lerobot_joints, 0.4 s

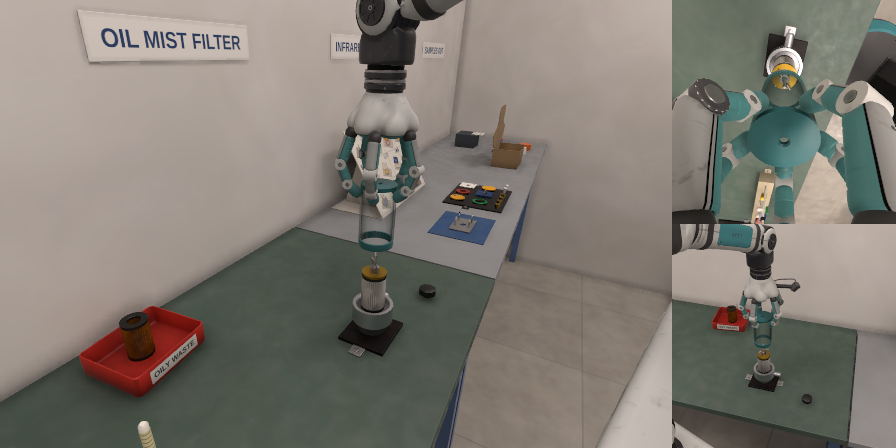R joints -5 8 104 0 67 -150, 537 41 286, 0 0 -100, -90 43 0, 52, tips 0 -34 146, 33 -11 146, 20 28 146, -20 27 145, -32 -10 146. Torso joints 647. Base. Camera 152 486 483, 67 -62 -40, -67 -74 1
{"j1.pos": -4.7, "j2.pos": 8.3, "j3.pos": 104.5, "j4.pos": 0.1, "j5.pos": 67.0, "j6.pos": -150.1, "grip.pos": 33, "thumb_x.pos": 0.0, "thumb_y.pos": -34.5, "thumb_z.pos": 146.0, "index_x.pos": 33.0, "index_y.pos": -10.5, "index_z.pos": 145.8, "middle_x.pos": 20.0, "middle_y.pos": 27.7, "middle_z.pos": 145.7, "ring_x.pos": -20.0, "ring_y.pos": 27.4, "ring_z.pos": 145.4, "little_x.pos": -32.5, "little_y.pos": -10.3, "little_z.pos": 145.7, "t1.pos": 647.3, "forward.pos": 0.0, "left.pos": 0.0, "turn_left.pos": 0.0}

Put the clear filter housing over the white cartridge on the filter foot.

{"j1.pos": -4.7, "j2.pos": 11.3, "j3.pos": 108.5, "j4.pos": 0.3, "j5.pos": 60.2, "j6.pos": -150.1, "grip.pos": 24, "thumb_x.pos": 0.0, "thumb_y.pos": -18.8, "thumb_z.pos": 139.7, "index_x.pos": 12.1, "index_y.pos": -4.1, "index_z.pos": 136.7, "middle_x.pos": 6.8, "middle_y.pos": 9.9, "middle_z.pos": 136.5, "ring_x.pos": -7.3, "ring_y.pos": 10.4, "ring_z.pos": 136.6, "little_x.pos": -12.0, "little_y.pos": -3.8, "little_z.pos": 136.7, "t1.pos": 647.3, "forward.pos": -0.1, "left.pos": -0.2, "turn_left.pos": 0.0}
